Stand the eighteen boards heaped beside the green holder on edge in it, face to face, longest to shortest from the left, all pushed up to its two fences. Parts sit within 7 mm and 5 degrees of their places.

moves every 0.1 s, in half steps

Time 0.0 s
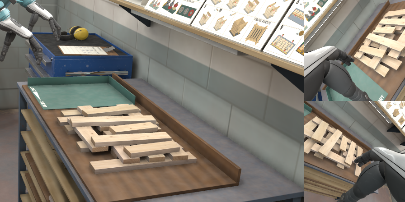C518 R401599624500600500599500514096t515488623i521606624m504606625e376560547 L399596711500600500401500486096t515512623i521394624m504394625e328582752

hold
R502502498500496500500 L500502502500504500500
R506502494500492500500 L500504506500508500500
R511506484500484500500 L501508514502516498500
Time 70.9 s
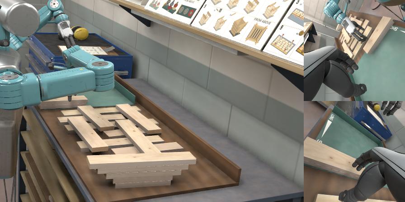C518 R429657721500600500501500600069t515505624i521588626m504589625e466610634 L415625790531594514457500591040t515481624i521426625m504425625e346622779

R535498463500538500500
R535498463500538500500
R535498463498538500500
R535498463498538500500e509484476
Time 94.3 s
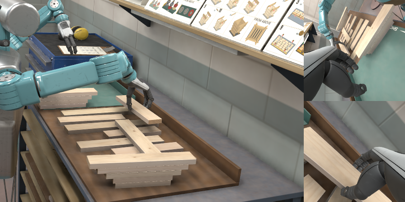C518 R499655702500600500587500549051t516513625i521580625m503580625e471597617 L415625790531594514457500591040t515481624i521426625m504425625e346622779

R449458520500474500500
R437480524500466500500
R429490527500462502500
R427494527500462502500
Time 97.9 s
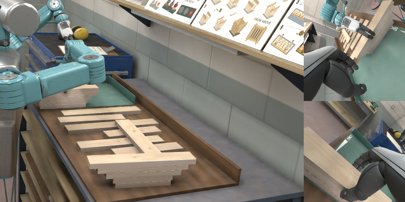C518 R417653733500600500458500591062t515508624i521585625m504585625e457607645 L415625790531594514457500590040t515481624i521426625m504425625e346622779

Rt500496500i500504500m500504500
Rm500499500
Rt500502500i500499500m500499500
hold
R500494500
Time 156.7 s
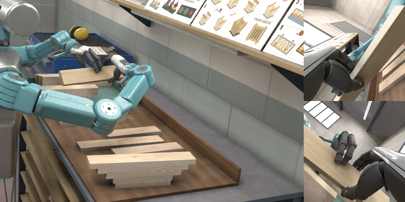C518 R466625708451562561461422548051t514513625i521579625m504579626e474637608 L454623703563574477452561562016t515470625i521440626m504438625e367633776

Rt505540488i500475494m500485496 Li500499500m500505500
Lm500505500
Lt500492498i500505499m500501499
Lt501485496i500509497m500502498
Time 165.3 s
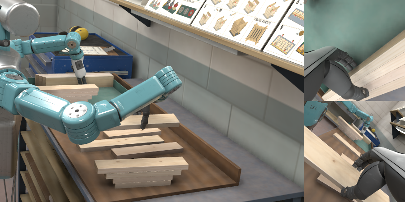C518 R502637610490598516465481592051t515513625i521579625m504580625e462621549 L423660804489562577448430549060t515489625i521415625m504414626e350628779

R478494559510496504500 L492460452484502487500m500499500
R469492579512494506500 L486464451477502483500t500496500
R462492595514494509500 L480468449471502479500t500496500
R460490601516494509500e519510531 L476470449469502479500
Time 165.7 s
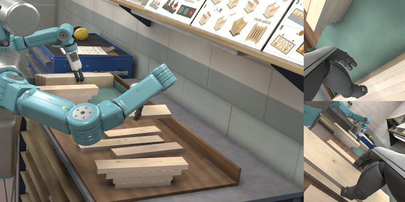C518 R495635628485596525462471588051t515513625i521579625m504580625e465623554 L420653793499575566441446560055t516484625i521415625m504413625e343624779

R460490601516494509500e521508535 L474470447467502477500t500497500
R460490601516494509500e523512541 L474470447467502477500t500499500i500502500m500502500
R460490603516492509500e522516547 L478470447467504477500t500494499i499506500m500504500
R460490603516492509500e522516553 L484468445469504477500t499499500i500505500m500505500
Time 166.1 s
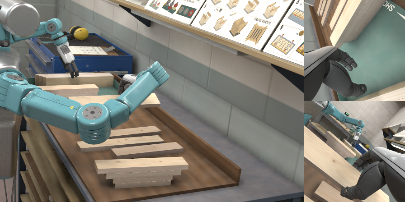C518 R486633650478591534460460582051t515513625i521579625m504579625e470626563 L415647781514587547435472571048t516480624i521418625m504416625e330619777

R462490601516494509500e520516557 L492466446469502477500i500505500m500509500
R462492601516494509500e518516559 L498466446467502479500i500505500m500505500
R462492601516494509500e518516565 L508462444467504477500i500505500m500505500
R460492603516494509500e515518569 L516458443469504477500t500498500i500502500m500501500
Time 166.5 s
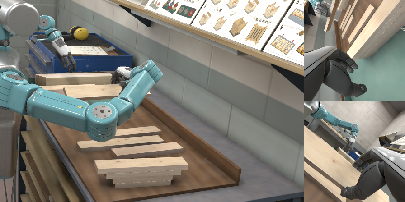C518 R478631672470586542459448575051t515513625i521579625m504579625e474629576 L416639768529592526434500576043t515481625i521424625m504423625e321614774

R460490601518494509500e511518572 L524454443469502477500t501490498i500505499m500503499
R462490601518494509500e507516576 L530452443467502477500t500499500i500502500m500501500
R462492601516494507500e503514580 L538450441467504477500t500502500i500501500m500502500
R460492603516494507500e499514584 L542448442469504477500
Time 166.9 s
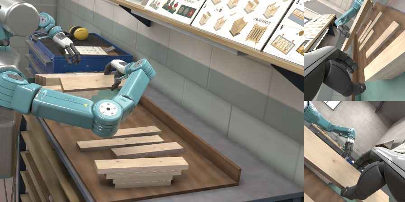C518 R469629695463578550458438566051t515513625i521579625m504579625e476632592 L424628755545589503438528574038t515479624i521426625m504425625e322614774

R460492603516494509500e495514588 L544448442469504477500t500503500
R462492601516494509500e489512590 L544448440469502477500
R462492601516494509500 L540450441471502477500
R460490601516494509500 L536454445473502479500
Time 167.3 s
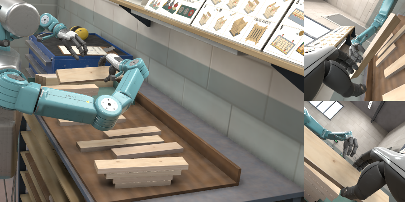C518 R461627717456570556460428557051t515513625i521579625m504579625e474635612 L433617741558580484446553566040t515481624i521426625m504425625e328617776

R460492599516494509500 L526468459479502485500
R465492591514496507500 L517480473486502489500
R474494567510498504500t504540488m500485497 L509490486
R484494543508498502500
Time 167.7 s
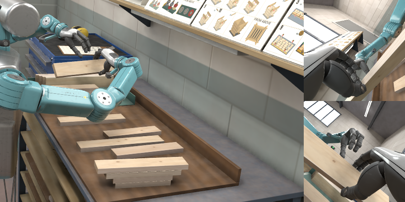C518 R454625734451562561461422549051t515513625i521579625m504579625e466635631 L437613736563574477450561561040t515481624i521426625m504425625e332619777

R495498520e491492518
hold
hold
hold
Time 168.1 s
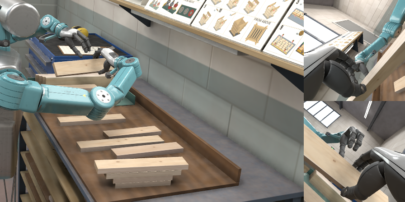C518 R454625735451562561461421548051t515513624i521579625m504579625e465634633 L437613736563574477450561561040t515481624i521426625m504425625e332619777

hold
R500500500 L504508496t500495500i500505500m500505500
L508520488
L517534479500502498500i500505500m500505500
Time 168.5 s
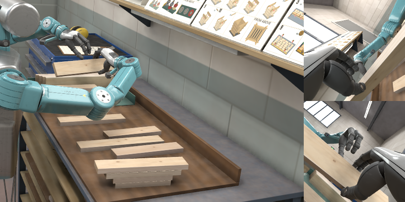C518 R453625735451562561461421548051t515513624i521579625m504579625e465634633 L438616734563574477450561561032t515477624i521430625m504430625e332619777

L521544475t500496500i500505500m500505500
L519538479502502498500t500496500i500505500m500505500
L511526484t500496500i500505500m500505500
L504512492t500496500i500505500m500505500
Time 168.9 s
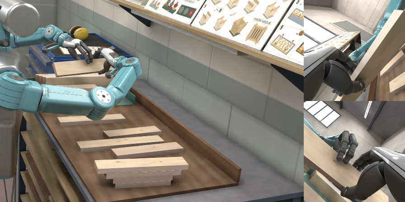C518 R453625735451562561461421548051t515513624i521579625m504579625e465634633 L441623730563574477452561563022t515473624i521436625m504435625e335622778

Lt500496500i500505500m500505500
Lt500496500i500505500m500505500
Lt500496500i500505500m500505500
Lt500501500m500505500
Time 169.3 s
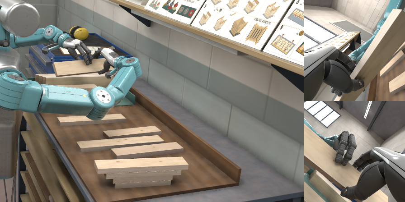C518 R453625735451562561461421548051t515513624i521579625m504579625e465634633 L441623730563574477452561563014t515470625i521441626m504441626e335622778

Lt500497499i500502499m500501499
Lt501489497i500505498m500502498
Lt502482495i499508497m500503498
Lt502482494i499510496m500505498
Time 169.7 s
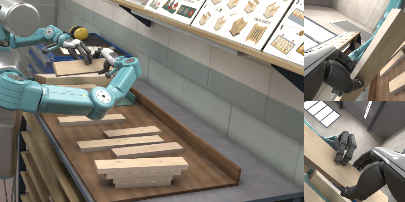C518 R453625735451562561461421548051t515513624i521579625m504579625e465634633 L441623730563574477452561563012t515468624i521441625m504441625e335622778

Rt502521497i500487498m500492499 Li499511496
Rt501500500i500499500m500499500 Lm500506498
R500498498t500499500i500501500m500501500 Lt501484495
R502498498t499499500i500502500m500502500
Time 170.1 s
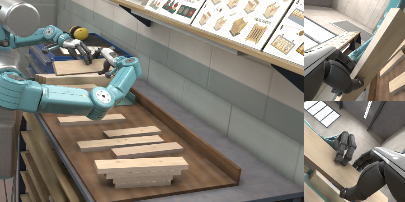C518 R453625735451562561461421548056t516510625i521580625m504580626e465634633 L441623730563574477452561563012t515468624i521442625m504441625e335622778

R513492484498500500500t499500500i500502500m500503500
R527480463496502498500t500499500i500503500m500503500
R540484437490504494500t500493499i500508500m500508500 L500500500
R543502416484504491500t500495500i500507500m500506500 L500502502502502502500
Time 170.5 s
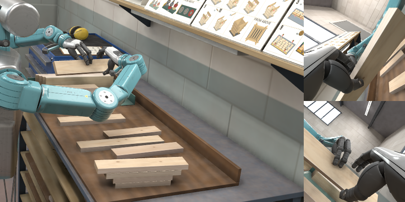C518 R460622726454566559460425552065t515506624i521586625m504586626e469633627 L441623730563574477452561563012t515468624i521442625m503441625e335622778

R542520405478506487500t500497500i500503500m500503500e535490407 L495508518506502504500
R536534403477506485500t500501500e532488403 L490518542510504506500
R530540403475506485500e524490405 L484530565516506511500
R530546403475506485500e515492411 L481540585521508515500
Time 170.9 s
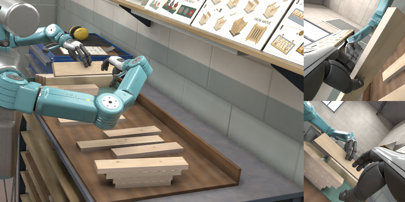C518 R468630704464580549456440566067t515506624i521588625m504588626e475631607 L439629741558580481451552570012t515468624i521442625m503441625e334622778

R532544405475508485500 L478544595525510515500
R530544405475508485500 L476548595525510517500
R530544405475506485500 L476548595525510517500
R532546405473506485500e495486424 L476548597527510517500
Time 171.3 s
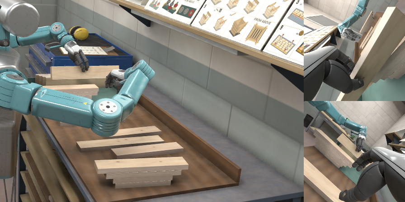C518 R475640683476591535454458578066t515506624i521588625m504588626e476630589 L434639762547588493452533581012t515468624i521442625m503441625e334622778

R532546405473508485500e493482428 L476548597527510517500
R530544405475508485500e489486430 L478548597527508517500e524504505
R530544405475506485500e484488435 L479548593525508517500
R532544405475506485500 L479546591525508517500
